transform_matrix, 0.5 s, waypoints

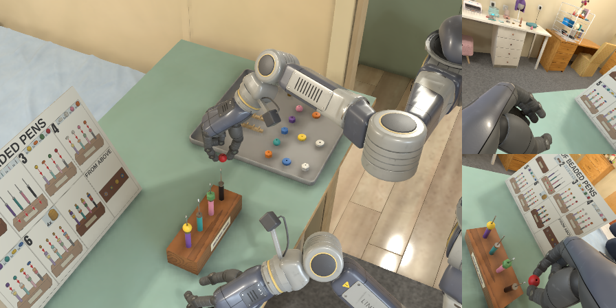R 526 -127 187, 0 -1 -100, 97 25 0, 6, tips 15 31 124, 16 59 125, 7 44 68, -10 41 61, -22 40 54. L 526 192 159, 73 -37 -57, -45 -89 0, 25, tips 15 -27 124, 21 -66 125, 4 -67 125, -12 -67 122, -27 -69 109. Base. Camera 393 808 1111, 9 -71 -70, -99 -12 0
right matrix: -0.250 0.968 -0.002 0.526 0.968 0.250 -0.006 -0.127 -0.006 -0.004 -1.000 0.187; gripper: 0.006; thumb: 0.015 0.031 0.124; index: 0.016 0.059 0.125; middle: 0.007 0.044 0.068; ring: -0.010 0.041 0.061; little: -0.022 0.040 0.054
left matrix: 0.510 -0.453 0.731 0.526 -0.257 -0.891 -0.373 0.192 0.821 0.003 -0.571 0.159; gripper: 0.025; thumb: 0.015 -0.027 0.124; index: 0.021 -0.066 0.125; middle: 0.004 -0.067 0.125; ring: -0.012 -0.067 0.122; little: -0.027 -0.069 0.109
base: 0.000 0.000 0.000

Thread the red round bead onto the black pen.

right matrix: -0.250 0.968 -0.022 0.528 0.968 0.249 -0.024 -0.127 -0.018 -0.028 -0.999 0.176; gripper: 0.000; thumb: 0.017 0.036 0.123; index: 0.017 0.055 0.124; middle: 0.007 0.044 0.067; ring: -0.011 0.041 0.060; little: -0.021 0.040 0.054
left matrix: 0.510 -0.453 0.731 0.526 -0.259 -0.891 -0.372 0.192 0.821 0.001 -0.572 0.160; index: 0.021 -0.067 0.125
